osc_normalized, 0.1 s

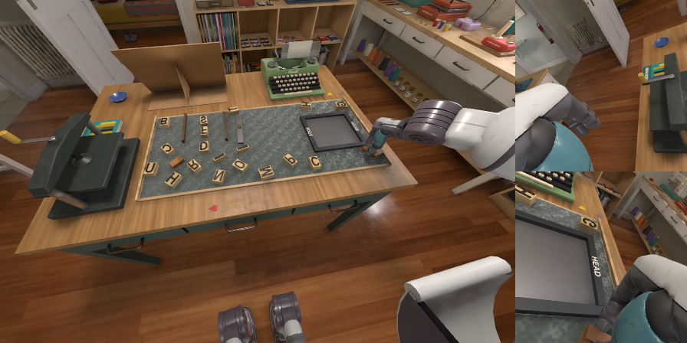R 546 -530 62, 0 0 -100, 85 -53 0, 2, tips 21 42 153, 24 75 155, 9 54 84. L 369 563 395, 0 0 -100, -88 -48 0, 119, tips 22 14 152, 30 -130 154, 6 -130 154. Base. Camera 220 -16 563, 53 -12 -84, -23 -97 0

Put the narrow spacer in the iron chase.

[0.084, 0.008, 0.047, 0.000, -0.001, 0.055, 1.00, 0.000, 0.000, 0.000, 0.000, 0.000, 0.000, 0.000, 0.000, 0.000, 0.000, 0.000, 0.000, 0.000, 0.000, 0.000, -1.00, 0.000, 0.000, 0.000, 0.000, 0.000, 0.000, 0.000, 0.000, 0.000, 0.000, 0.000, 0.000]
